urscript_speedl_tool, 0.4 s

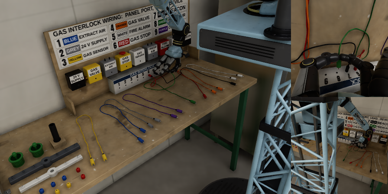R 102 704 1413, -26 95 -16, -69 -30 -66, 0, tips 0 -12 158, 30 126 155, 0 8 160, -30 126 155. Base. Camera 757, -5 53 85, 100 9 0

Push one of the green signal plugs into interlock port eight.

speedl(in_tool([-0.037, -0.009, 0.037, 0.01, 0.01, -0.03]), a=5)
rq_move(255)
set_thumb([0.000, 0.000, 0.000])
set_index([0.000, 0.000, 0.000])
set_middle([0.000, 0.000, 0.000])
set_ring([0.000, 0.000, 0.000])
set_base([0.000, 0.000, 0.000])
